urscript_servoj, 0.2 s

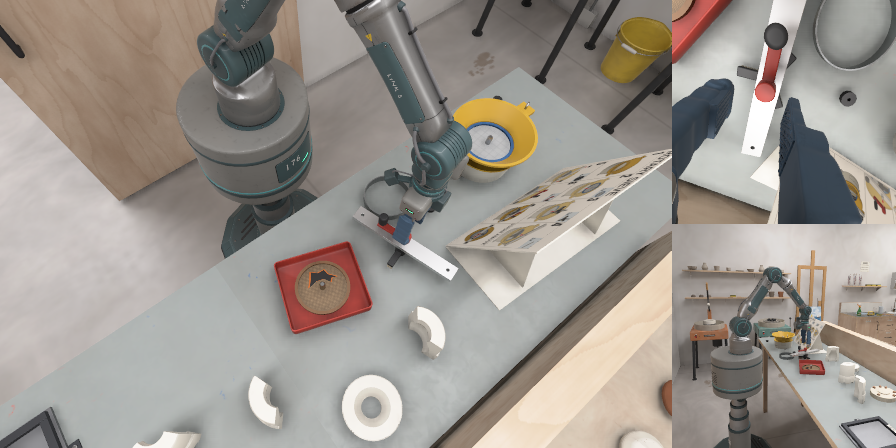R joints 5 29 108 0 42 -4, 547 -46 138, 0 0 -100, 3 100 0, 48. Torso joints 258. Base. Camera 640 -478 928, -26 36 -90, 81 58 0
servoj([0.0907, 0.5128, 1.8899, 0.0051, 0.7359, -0.0664])
rq_move(118)
set_torso([0.258])
set_base([0.000, 0.000, 0.0000])

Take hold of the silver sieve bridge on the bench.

servoj([0.0912, 0.5463, 1.8977, 0.0056, 0.6949, -0.0673])
